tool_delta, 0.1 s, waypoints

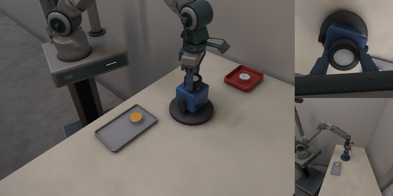R 115 502 651, 0 100 0, -42 0 -91, 57. Camera 637, -5 66 75, 100 7 0

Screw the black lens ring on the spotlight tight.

R500498501500500500514
